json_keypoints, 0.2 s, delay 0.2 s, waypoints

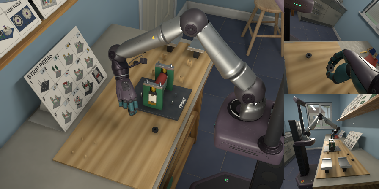R 501 132 126, -1 1 -100, -66 76 1, 20, tips 16 31 123, 24 66 125, 6 65 125, -10 43 56, -22 42 51. Base. Camera 15 1202 1237, 28 -70 -66, -93 -38 0
{"arm": {"points": [502.5, 130.8, 245.8, 514.3, 116.9, 125.6, 488.4, 146.8, 126.1], "thumb": [15.7, 31.1, 123.5], "index": [23.5, 66.2, 125.5], "middle": [6.2, 65.1, 124.8], "ring": [-10.4, 43.1, 55.7], "little": [-21.9, 41.5, 51.2]}, "base": [0.0, 0.0, 0.000]}

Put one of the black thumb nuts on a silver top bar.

{"arm": {"points": [500.3, 70.7, 279.2, 506.1, 63.2, 158.9, 489.2, 81.1, 159.5], "thumb": [16.6, 43.7, 120.0], "index": [22.4, 58.0, 123.1], "middle": [6.2, 59.1, 122.6], "ring": [-10.6, 42.8, 55.6], "little": [-21.4, 41.5, 51.2]}, "base": [0.4, -0.3, 0.000]}
